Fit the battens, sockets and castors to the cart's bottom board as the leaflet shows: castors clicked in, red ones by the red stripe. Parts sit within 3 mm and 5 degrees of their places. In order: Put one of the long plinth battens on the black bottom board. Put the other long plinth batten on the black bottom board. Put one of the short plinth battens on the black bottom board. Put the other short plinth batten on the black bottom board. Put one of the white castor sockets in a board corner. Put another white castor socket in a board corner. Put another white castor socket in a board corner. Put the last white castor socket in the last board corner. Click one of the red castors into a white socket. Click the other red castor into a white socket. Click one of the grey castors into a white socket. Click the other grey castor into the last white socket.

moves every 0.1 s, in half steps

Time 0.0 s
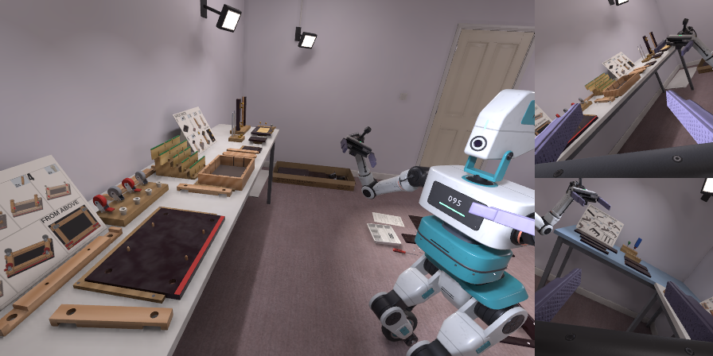C522 R602580518479507403409463517128e650642575 L624564381445507583581530551128e682630334

hold
R500496500 L500496500
R500486500e500486500 L500486500e500486500
R500474500e501474499 L500474500e501474501
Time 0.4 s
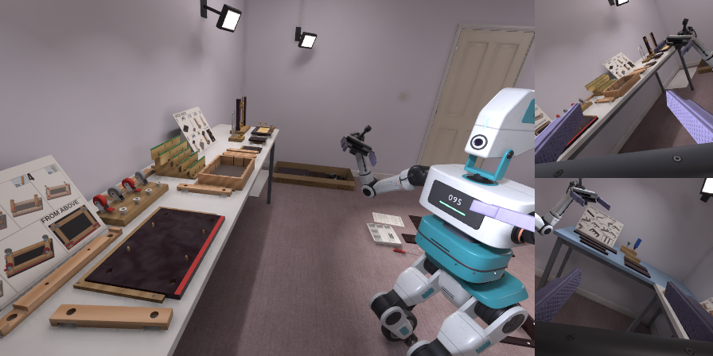C522 R602577518479507403409463517128e650640575 L624561381445507583581530551128e682629334

R500464500e501462499 L500464500e500462500
R500454500e499456501 L500454500e499454499
R500448500e496450504 L500448500e499448496
R500454500e498454504 L500454500e499454499
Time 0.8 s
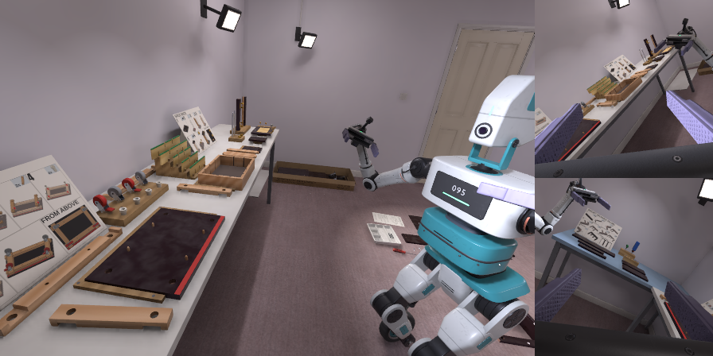C522 R602567518479507403409463517128e650631576 L624551381445507583581530551128e682619334

R500460500e500460500 L500460500e500460500
R500460500e501462499 L500460500e500462500
R500460500e501462499 L500460500e500460500
R500458500e500460500 L500458500e500458500
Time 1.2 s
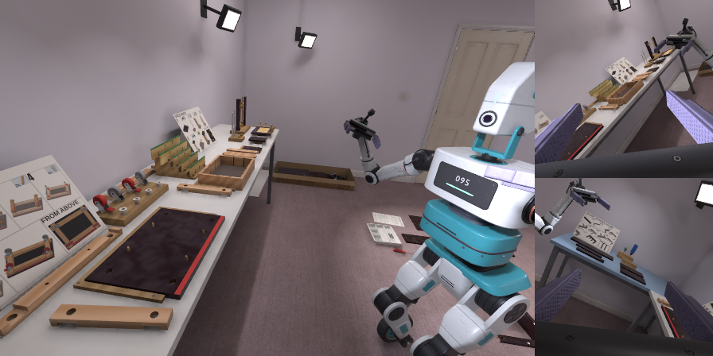C522 R602558518479507403409463517128e650621576 L624542381445507583581530551128e682610334

R500460500e500460500 L500460500e500460500
R500464500e501462499 L500462500e500462500
R500462500e500462500 L500460500e500462500
R500462500e500462500 L500462500e500462500
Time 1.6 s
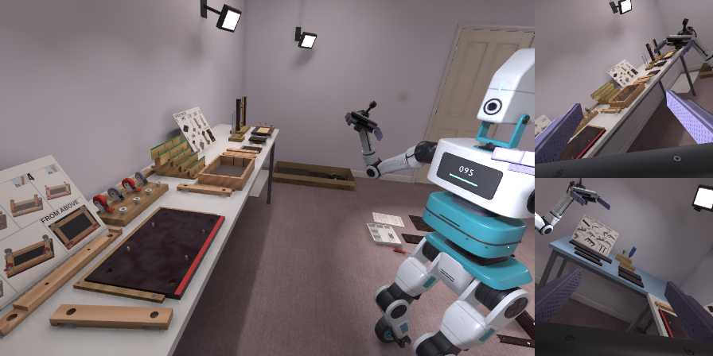C522 R602549518479507403409463517128e650612576 L624533381445507583581530551128e682601333

R500462500e500462500 L500464500e500464500
R500466500e500466497 L500468500e500468503
R500476500e505474493 L500476500e503476506
hold
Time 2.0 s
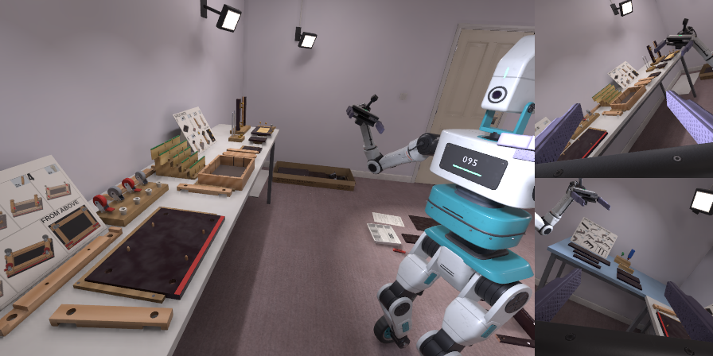C522 R602543518479507403409463517128e650605575 L624527381445507583581530551128e682594334

hold
hold
hold
hold
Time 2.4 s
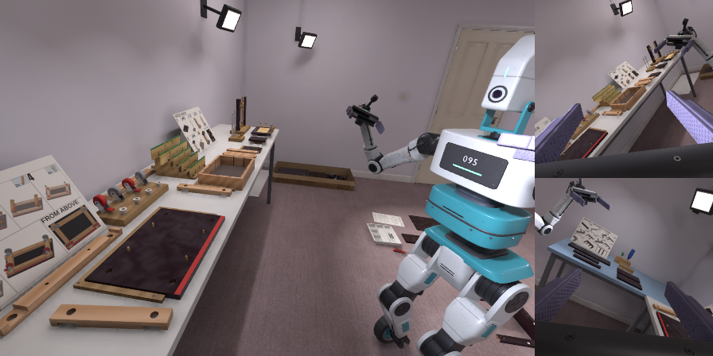C522 R602543518479507403409463517128e650605575 L624527381445507583581530551128e682594334

R492506485504498496500 L497506497499496496500
R483516469508498490500 L495518494499490490493
R472528450511496485500 L495532491499482484500
R461538433517494480497 L493542490500478479488
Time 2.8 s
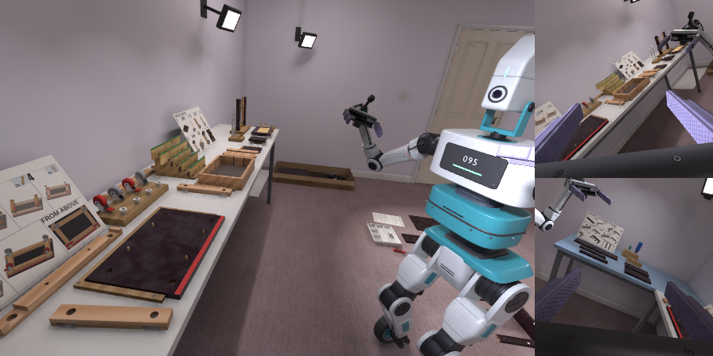C522 R597548509483516403405471512128e650602577 L623532380438513577577523559127e687594333

R454546425521496478500 L491548487498474477500
R453550427522498477492 L489548485498474477493
R459546440521498481500 L492540488498478480500
R466540453519500485500e489420526 L495534491498482483500
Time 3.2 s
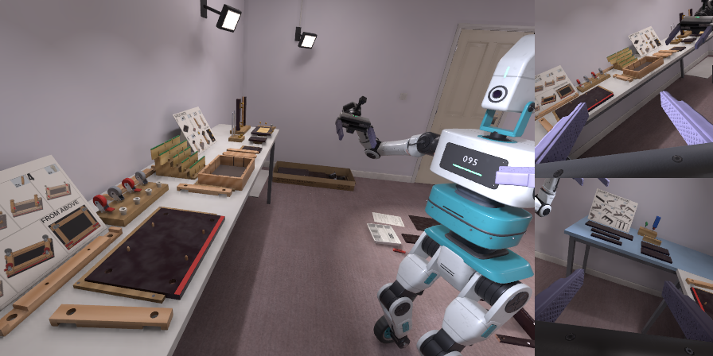C522 R589557495489532406402484506120e645587583 L621541377428523566569513571111e695596332

R468536459518502487494e489424521 L495532491499484484495
R469536463516504488500e470450500 L495532491499484484500
R468536467516504488500e449490476 L495532491499484484500
R468536467518504490492e438514461 L495530491499484484495
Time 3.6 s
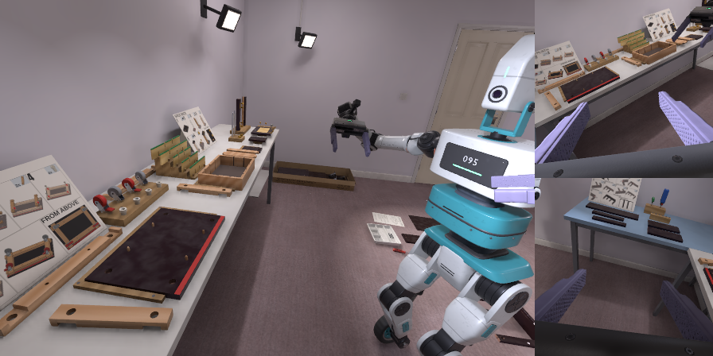C522 R581566486492547412400494506106e639577583 L620549375424534555560505580101e700595331

R465542464522504488500 L496536490498480483500
R460552461528506486490 L496544487500476479495
R458558465532508488500 L495548486500474476500
R459560472533510489489 L495550486499474474495
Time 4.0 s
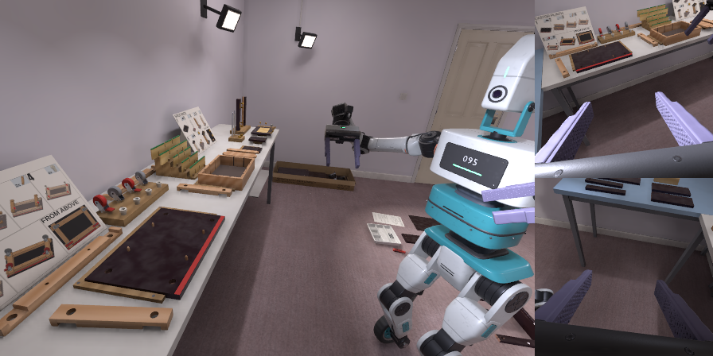C522 R574577479494563423400502509096e623579571 L619557372421545542546497589096e705593330

R460558479533512492500 L497550484497474476500
R461556487533512495488 L497552484497474476495
R464556492533512495500 L498550486500474476500
R466556498533512498489 L498550486500474476495e513460488
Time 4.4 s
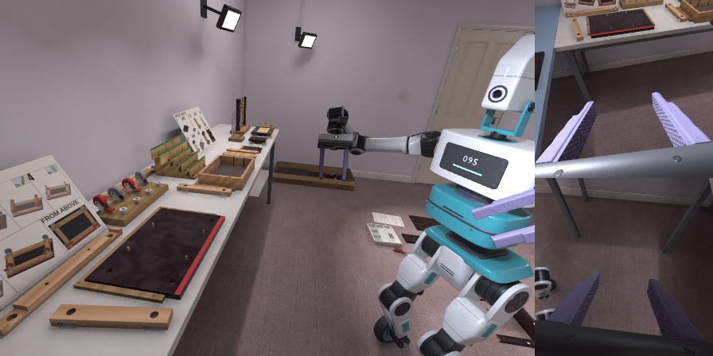C522 R564591476493583445402504520063e613577560 L618570369425562524523491597081e710586327

R467552500533512498500 L499550487497474476500e514448485
R469550501531512499496 L499548487497474476494e515434484
R474542501526510499500 L499548487500474476500e508434488
R483528502518508500500 L501548486500472476495e484464491
